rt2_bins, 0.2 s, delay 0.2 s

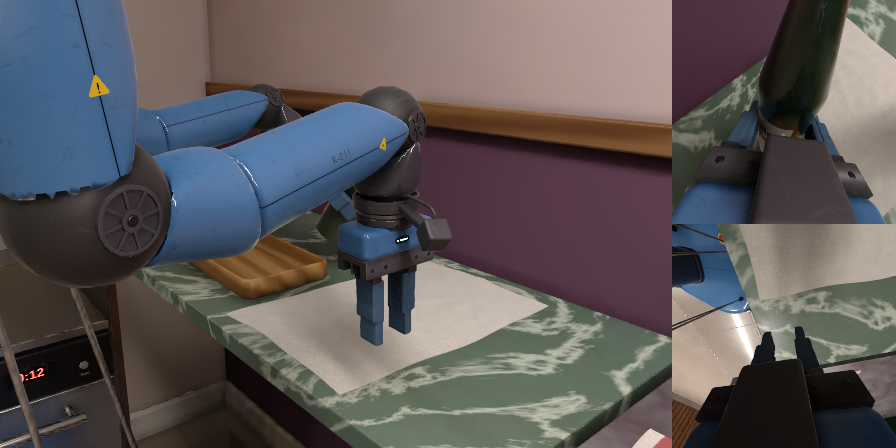R 400 -31 95, 3 1 -100, 96 28 3, 31. L 515 356 136, 67 -12 -73, -42 -88 -23, 63. Base. Camera 136 -569 388, 34 90 -28, 94 -35 1

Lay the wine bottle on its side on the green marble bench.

0 128 128 128 128 128 128 171 124 114 128 147 148 117 119 128 128 128
